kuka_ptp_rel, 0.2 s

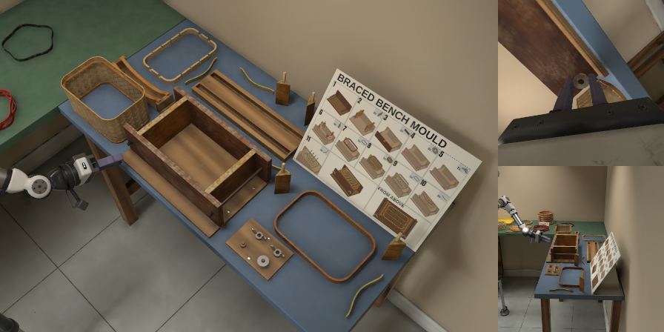R joints -108 91 137 127 56 -35 -14, 621 260 55, 95 8 -30, -30 42 -86, 28. Torso joints 687. Base. Camera 518 -620 1264, 28 46 -84, 85 -53 -1

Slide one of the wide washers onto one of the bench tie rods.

PTP_REL {A1 -1.35, A2 -8.55, A3 -0.08, A4 -3.33, A5 7.45, A6 -8.60, A7 2.37}
GRIP(0.4)
